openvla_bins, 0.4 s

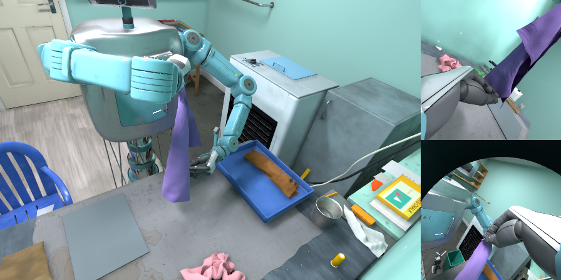R -89 -134 612, -11 31 94, 40 -86 33, 0, tips 11 46 123, 20 49 124, 4 55 127. L -89 106 874, -97 18 -18, -25 -64 73, 0, tips 13 -43 125, 20 -49 125, 4 -47 125. Base. Camera 814, 9 -77 -64

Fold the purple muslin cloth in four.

128 128 128 128 128 128 0 128 128 128 128 128 128 128 128 128 130 127 129 128 119 122 0 128 131 129 128 125 129 128 126 128 128 128 128
